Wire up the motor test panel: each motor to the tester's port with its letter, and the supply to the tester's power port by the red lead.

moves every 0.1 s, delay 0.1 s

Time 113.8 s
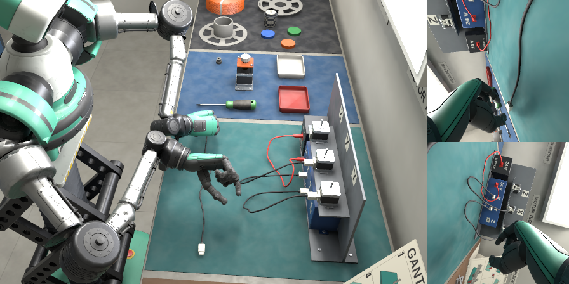C543 R507714433547546425587490548014t515526625i515567625m507543574r490540566l478539560e439688376 L492734521502559581400500502014t515473624i515433625m507456574r490460566l479461560e470660555

R484513485505518505500e492520510
R484515484505518505500e491519509
R484517483504518505500e488520510
R483519482504518505500e483523511
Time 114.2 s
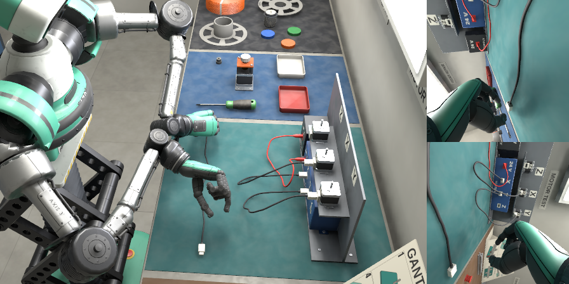C543 R501719427525554419596494526014t515526625i515567625m507543574r490540566l478539560e437694379 L492734521502559581400500502014t515473624i515433625m507456574r490460566l479461560e470661555

R483521483504516505500e479523508
R485522484502511503500e477519504
R489520488501505502500e478515502
R493517492e480513502
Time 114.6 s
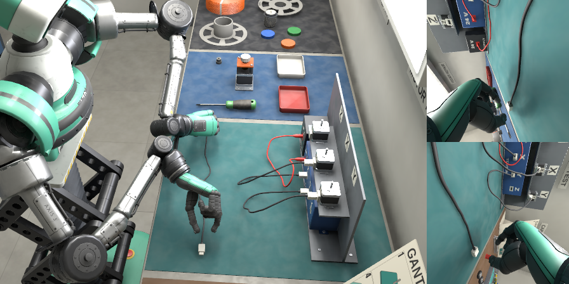C543 R493728420504559419600500504014t515526625i515567625m507543574r490540566l478539560e428702382 L492734521502559581400500502014t515473624i515433625m507456574r490460566l479461560e470660555

R496512496500500500500e486509503
hold
hold
hold
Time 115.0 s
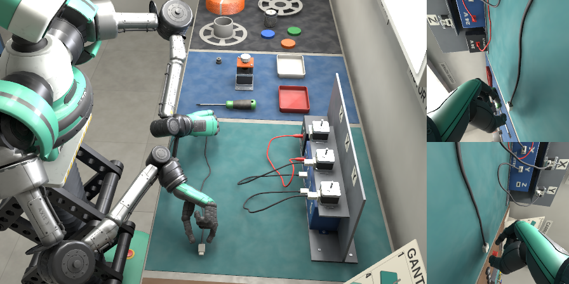C543 R491733417502559419600500503014t515526625i515567625m507543574r490540566l478539560e422706382 L492734521502559581400500502014t515473624i515433625m507456574r490460566l479461560e470660555

hold
R500503500500499500500 L500503500500503500500
R500507500e494505502 L499506500500506500500
R500511500499499500500e491508504 L499510501
R500512501e491508505 L500511501
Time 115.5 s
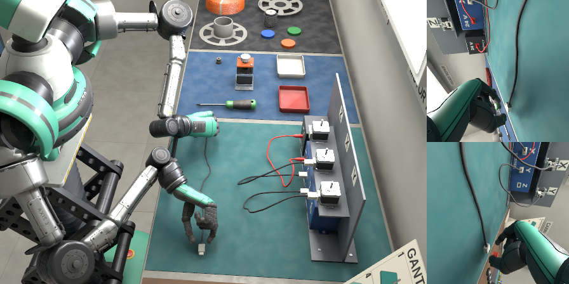C543 R491735417503559419600500504014t515526625i515567625m507543574r490540566l478539560e421708383 L492736521506559581400500507014t515473624i515433625m507456574r490460566l479461560e470661556

R500510500e492506505 L500510500
R500507500e493505504 L500507500
R500504500e495503502 L500504500
hold
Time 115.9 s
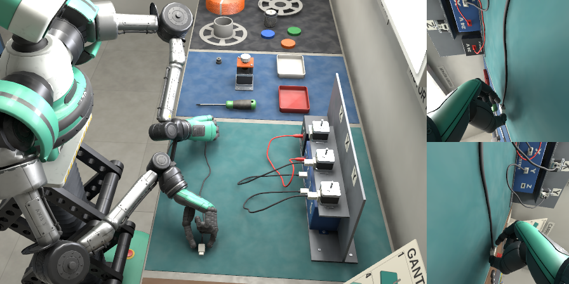C543 R491739417503558419600501504014t515526625i515567625m507543574r490540566l478539560e418710385 L492739521506559581400500507014t515473624i515433625m507456574r490460566l479461560e470662555

hold
hold
Rt500506500i500496500 Lt500495500i500505500
hold
Rt500506500i500496500 Li500505500
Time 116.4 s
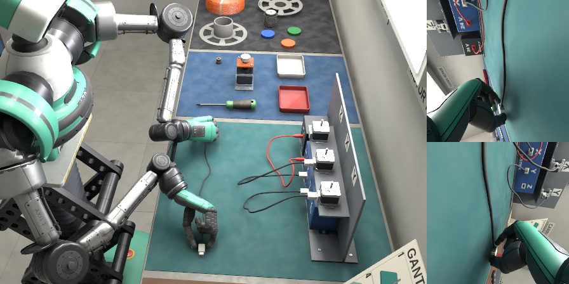C543 R491739418503558419600500504009t515531625i515565625m507543574r490540566l478539560e418710385 L492740521506559581400500507009t515470624i515437626m507457574r490460566l479461560e470663555

Rt500505500i500496500 Lt500496500i500506500
Rt500505499i500496500
Rt500501499i500498500 Lt500501500i500502500
Rt501513496i502488496m500500499r500501499l501500499 Lt501488496i502514495m500500499r500500499l500500499
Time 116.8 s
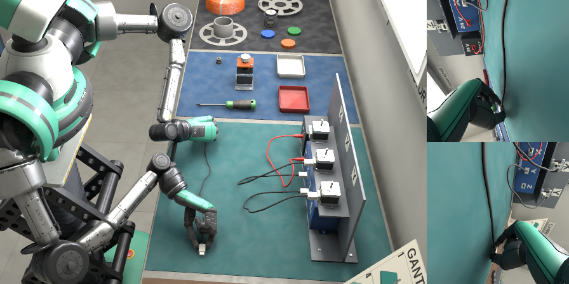C543 R491739418503558419600500504004t515534625i515562626m507543574r490540566l478539560e418710385 L492740521506559581400500507005t515468625i515440626m507457574r490460566l479461560e470663555

Rt503526489i505475489m500500497r500500497l501500497 Lt503474490i505526488m500500497r500500497l501500497
Rt505535483i507467483 Lt505465483i507533481
Rt504534483m500500497r500500497l500500497 Li507532482m500500497r500500497l501499497
Rm500500497r500500497 Lt505465483i507532482m500500497r500500497l501500497
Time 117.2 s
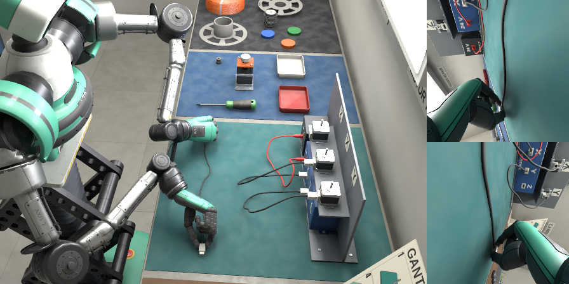C543 R491739418503558419600500504001t515536624i516560625m507544571r490540563l479539557e418710385 L492740521506559581400500507002t515467624i516442625m507456571r490460563l479461557e470663555

Rm500500497r500500497l500500498 Lm500500497l500500498
Rm500500497r500500497l501501498 Lm500500497r500500497l500500498
hold
Rm500500497r500501497l500501498 Lm500500497r499500497l500499498
R500495503500499500500
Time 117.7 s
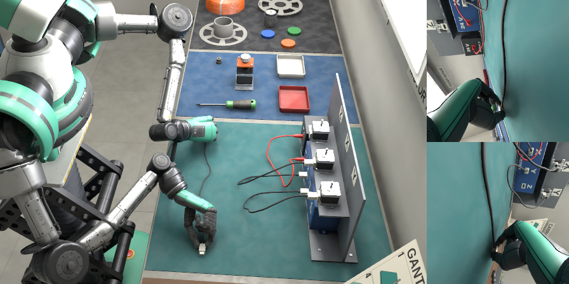C543 R491739418503558419600500504001t515536624i516561625m507544568r491540560l479540554e418710385 L492740521506559581400500507002t515466624i516442625m507456568r491460559l479461554e470663555

R500487507500498500500m500500497l500500498 Lm500500497r500499498l500499498
R501480511499494498500r499501499l500501498
R502476514496489496500 Lm500499498l500499499
R503475514493486493500m500501498r499501499 Lm500499498r499499499l500499499
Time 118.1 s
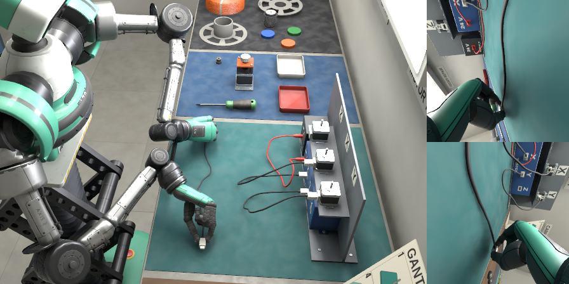C543 R492733421509557419599499510001t515536624i516561625m507544564r490541557l479541551e419709385 L492740521506559581400500507002t515466624i516442625m507456564r490459557l478459552e470663555

R505477514491484492500
R507480514491484491500
R509482514493484491500r500502499 Lr500498499
R511483513494483491500
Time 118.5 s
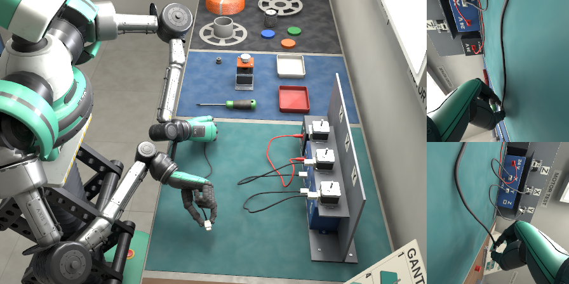C543 R495724426531547417595491530002t515536624i516561625m507545562r490542556l478542551e420707382 L492740521506559581400500507003t515466624i516442625m507455563r490458556l478458551e470663555

R513485512495483492500
R515487512496482492500
R518489511497482493500
R521492510498481493500
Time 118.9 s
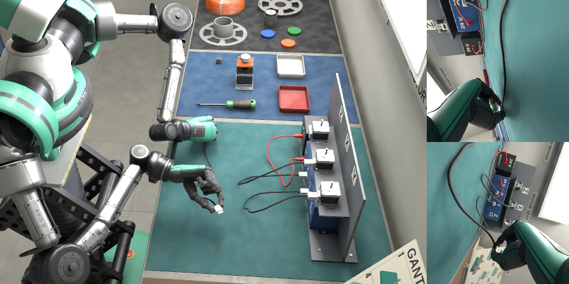C543 R501718432555536425583483553002t515536624i516561625m507545562r490543556l478542551e421703377 L492740521506559581400500507003t515466624i516442625m507455563r490457556l478458551e470663555

R522495508499481494500
R523497506499480495500
R524499505500480497500
R525501504501480499500
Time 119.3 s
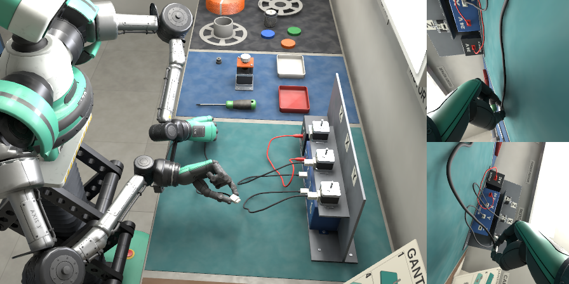C543 R511715436576528442564478573002t515536624i516561625m507545562r490543556l478542551e421696370 L492740521506559581400500507003t515466624i516442625m507455563r490457556l478458551e470663555

R526502502501480500500
R526504501501479502500
R527505500500480503500
R527506499500480505500
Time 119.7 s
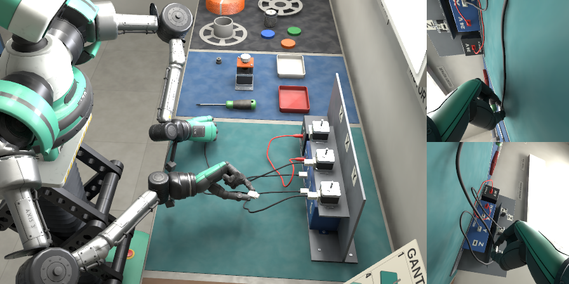C543 R521716439590528466541478589002t515536624i516561625m507545562r490543556l478542551e422689364 L492740521506559581400500507003t515466624i516442625m507455563r490457556l478458551e470663555

R527507498499481507500e515479495
R527507498498481508500e521475497
R527507497497482509500e524474500
R527510497496484511500e529473505
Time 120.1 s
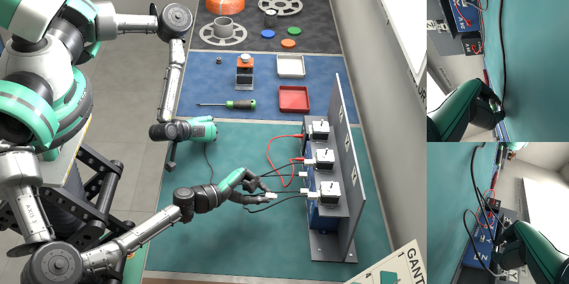C543 R533719439593535490517482597001t515536624i516561625m507545562r490543556l478542551e427681362 L492740521506559581400500507003t515466624i516442625m507455563r490457556l478458551e470663555

R529511496495488514500
R529511496494492514500
R525509496493496512500t505534483i507467483
R519509496494499509500 L499500500
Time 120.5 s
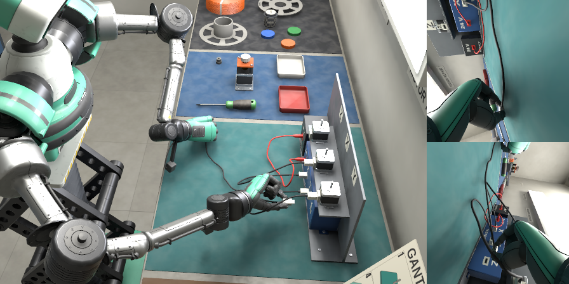C543 R544725438586551503502491600001t515536624i516561625m507545562r490543556l478542551e440669366 L492740521506559581400500507003t515466624i516442625m507455563r490457556l478458551e470663555

R516506495497500505500
R510506497499500503500e506506508
hold
R501500500
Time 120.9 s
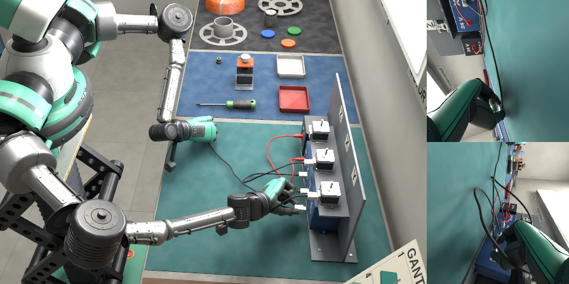C543 R551728437581558501501496600001t515537624i516561625m507545562r490543556l478542551e447666372 L492740521506559581400500507003t515466624i516442625m507455563r490457556l478458551e470663555

hold
hold
hold
L501491499500502500500
L503481497500504500500
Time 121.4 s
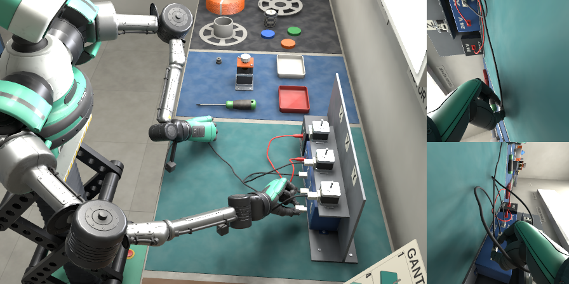C543 R551728437581559501501497600001t515537624i516561625m507545562r490543556l478542551e447666372 L492740521506559581400500507003t515466624i516442625m507455563r490457556l478458551e470663555

L507473492500510499500
L511471487500516499500
L513473485500519500500e500471506
L515477485500520500500
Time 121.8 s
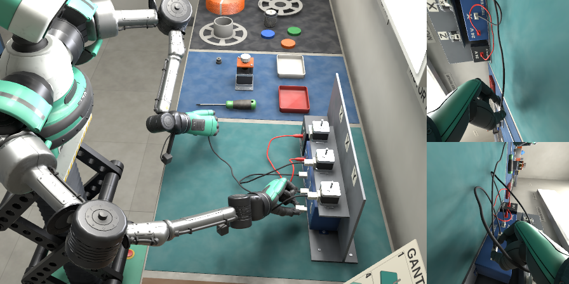C543 R551728437581559501501497600001t515537624i516561625m507545562r490543556l478542551e447666372 L496729517520559578403501524003t515466624i516442625m507455563r490457556l478458551e470653558

L515481485500520500500
L515483485499520500500
L516485485499520500500
L516486486500520500500e489495522
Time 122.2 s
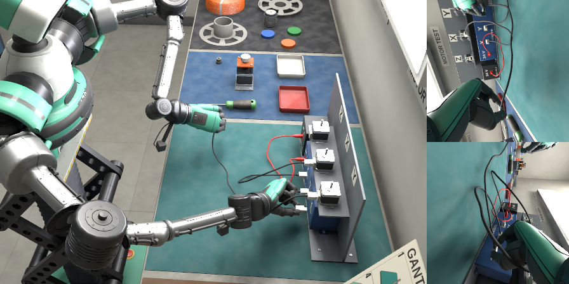C543 R551728437581559501501497600001t515536624i516561625m507545562r490543556l478542551e447666372 L503722511538559571412501547003t515466624i516442625m507455563r490457556l478458551e469646561

L516487486500520500500e486505528
L517488487499520499500
L518489488499521499500
L518489487499521500500e485496522
